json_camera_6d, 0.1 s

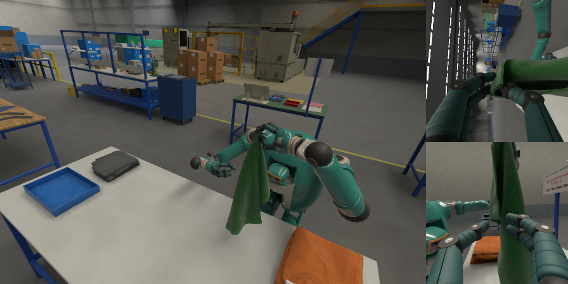R 87 136 978, 76 8 -65, -63 31 -71, 27, tips 0 -21 144, 12 23 146, -12 23 146. L 177 -32 770, -54 -28 79, 2 94 35, 0, tips 0 4 141, 12 -9 145, -12 -7 145. Base. Camera 909, 5 -89 -45
{"right": {"position": [0.087, 0.136, 0.978], "rotation": [-0.147, -0.947, -0.285, -0.633, 0.311, -0.708], "gripper": 0.027, "thumb": [0.000, -0.021, 0.144], "index": [0.012, 0.023, 0.146], "middle": [-0.012, 0.023, 0.146]}, "left": {"position": [0.177, -0.032, 0.770], "rotation": [0.842, -0.207, 0.498, 0.023, 0.936, 0.350], "gripper": 0.000, "thumb": [0.000, 0.004, 0.141], "index": [0.012, -0.009, 0.145], "middle": [-0.012, -0.007, 0.145]}, "base": [0.000, 0.000, 0.000]}

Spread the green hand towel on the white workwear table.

{"right": {"position": [0.099, 0.134, 0.973], "rotation": [-0.152, -0.949, -0.277, -0.640, 0.308, -0.704], "gripper": 0.029, "thumb": [0.000, -0.021, 0.145], "index": [0.012, 0.022, 0.147], "middle": [-0.012, 0.022, 0.147]}, "left": {"position": [0.177, -0.032, 0.770], "rotation": [0.842, -0.206, 0.499, 0.022, 0.937, 0.350], "gripper": 0.000, "thumb": [0.000, -0.016, 0.128], "index": [0.012, 0.009, 0.135], "middle": [-0.012, 0.010, 0.135]}, "base": [0.000, 0.000, 0.000]}
